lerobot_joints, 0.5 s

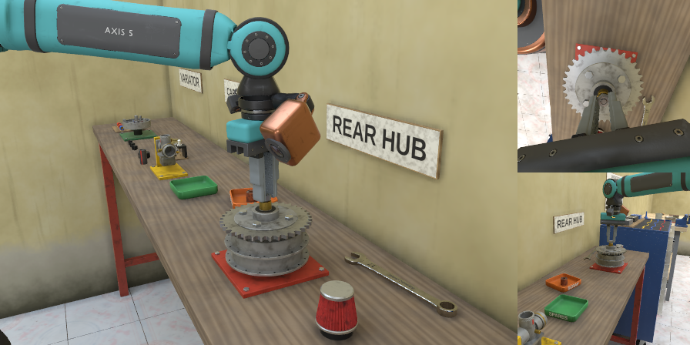R joints 17 -2 101 0 81 44, 613 -167 134, 1 0 -100, 87 49 1, 16. Camera 421 -840 385, 25 92 -30, 96 -27 -3
{"j1.pos": 16.9, "j2.pos": -2.1, "j3.pos": 100.6, "j4.pos": 0.2, "j5.pos": 80.9, "j6.pos": 43.8, "grip.pos": 15}

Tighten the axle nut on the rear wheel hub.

{"j1.pos": 16.8, "j2.pos": -2.0, "j3.pos": 100.5, "j4.pos": 0.0, "j5.pos": 81.2, "j6.pos": 113.8, "grip.pos": 0}
